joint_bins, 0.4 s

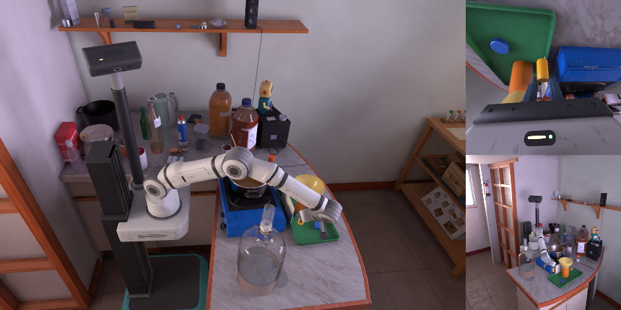R joints 22 53 62 28 90 -134, 667 -135 1036, -16 58 -80, -97 -26 0, 22. Torso joints 553. Base. Camera 275 -935 2037, 8 77 -63, 100 -7 4

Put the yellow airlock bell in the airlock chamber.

135 89 173 148 98 167 2 128 128 128 128
